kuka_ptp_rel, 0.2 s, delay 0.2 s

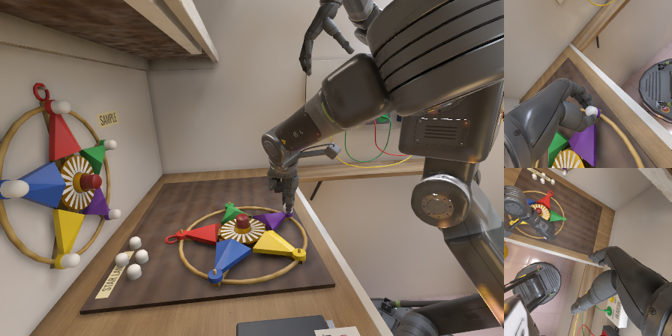R joints 125 -10 -70 76 -72 104 -119, 270 155 1271, -33 -24 -91, 78 48 -40, 96, tips 15 -12 123, 21 106 124, 4 106 125, -13 107 122, -28 104 102. L joints 65 109 -92 132 104 -33 -42, 250 354 910, 1 1 -100, -64 77 0, 16, tips 15 -29 125, 24 -60 125, 6 -61 126, -10 -42 56, -22 -42 51. Torso joints 321. Base. Camera -117 823 1211, 69 -65 -31, -69 -72 -4

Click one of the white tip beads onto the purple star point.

L: GRIP(20.9)
L: SET_thumb({thumb_x 0.0, thumb_y 1.5, thumb_z 0.1})
L: SET_index({index_x 0.3, index_y -3.0, index_z 0.1})
L: SET_middle({middle_x 0.0, middle_y -1.8, middle_z 0.1})
